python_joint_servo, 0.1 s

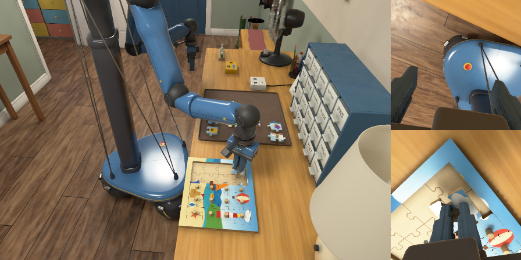R joints 51 18 91 1 -109 -99, 367 -571 56, 0 1 -100, 74 -67 0, 11. L joints 10 -21 132 0 -111 -10, 290 250 53, 0 0 -100, 0 -100 0, 94. Torso joints 625. Base. Camera 131 -1174 750, 10 76 -64, 99 -13 0
right.servo_j([0.896, 0.308, 1.583, 0.011, -1.897, -1.733])
right.gripper.move(0.011)
left.servo_j([0.168, -0.373, 2.308, 0.004, -1.932, -0.167])
left.gripper.move(0.094)
torso.move(0.625)
base.move(0.000, 0.000, 0.000)

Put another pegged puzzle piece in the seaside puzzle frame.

right.servo_j([0.917, 0.353, 1.518, -0.003, -1.867, -1.846])
right.gripper.move(0.000)
left.servo_j([0.169, -0.373, 2.307, 0.003, -1.932, -0.168])
